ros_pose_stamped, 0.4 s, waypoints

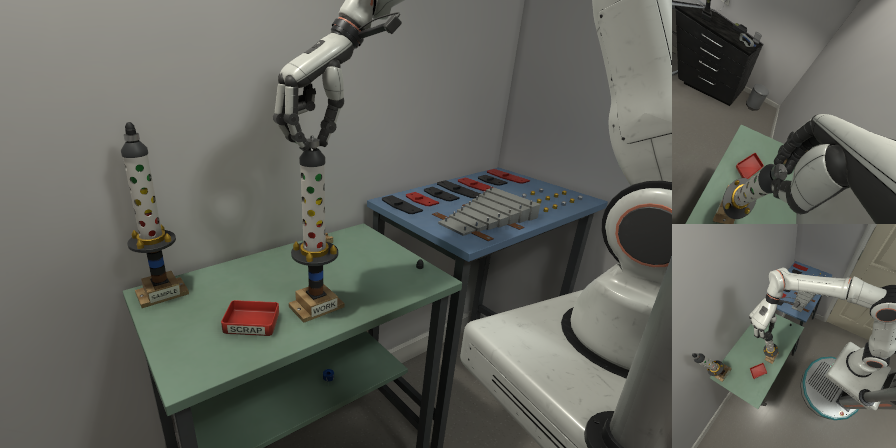R 577 275 1119, -2 0 -100, 3 100 0, 18, tips 20 47 176, 33 87 178, 9 84 176, -14 57 87, -30 57 78. Base. Camera -230 553 1330, 84 -34 -42, -38 -93 0
pose: {position: {x: 0.5770, y: 0.2754, z: 1.1192}, orientation: {x: -0.013, y: -1.000, z: 0.001, w: 0.008}}
gripper: {position: 0.0179}
thumb: {thumb_x: 0.0203, thumb_y: 0.0465, thumb_z: 0.1755}
index: {index_x: 0.0333, index_y: 0.0873, index_z: 0.1778}
middle: {middle_x: 0.0088, middle_y: 0.0842, middle_z: 0.1762}
ring: {ring_x: -0.0137, ring_y: 0.0570, ring_z: 0.0869}
little: {little_x: -0.0298, little_y: 0.0572, little_z: 0.0784}
base: {forward: 0.0000, left: 0.0000, turn_left: 0.000}

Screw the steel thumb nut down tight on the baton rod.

pose: {position: {x: 0.5753, y: 0.2758, z: 1.1192}, orientation: {x: -0.304, y: -0.953, z: -0.003, w: -0.003}}
gripper: {position: 0.0033}
thumb: {thumb_x: 0.0243, thumb_y: 0.0716, thumb_z: 0.1675}
index: {index_x: 0.0314, index_y: 0.0723, index_z: 0.1728}
middle: {middle_x: 0.0079, middle_y: 0.0749, middle_z: 0.1722}
ring: {ring_x: -0.0146, ring_y: 0.0586, ring_z: 0.0806}
little: {little_x: -0.0303, little_y: 0.0589, little_z: 0.0734}
base: {forward: 0.0000, left: 0.0002, turn_left: 0.000}
